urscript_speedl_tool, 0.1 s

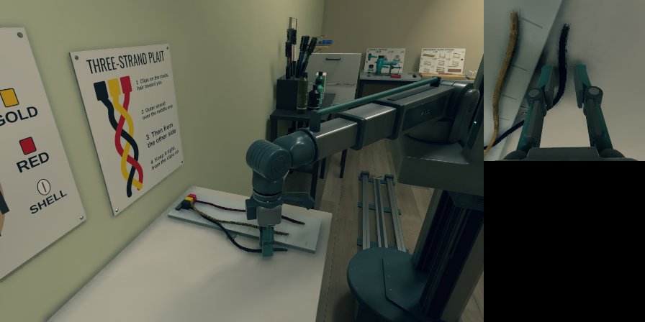R 48 469 506, 0 100 0, 11 0 -99, 22. Base. Camera 1271, -1 43 90, 100 2 0

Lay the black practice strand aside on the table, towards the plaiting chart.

speedl(in_tool([-0.004, -0.001, 0.003, 0.00, 0.00, 0.00]), a=5)
rq_move(254)
set_base([0.000, 0.000, 0.00])
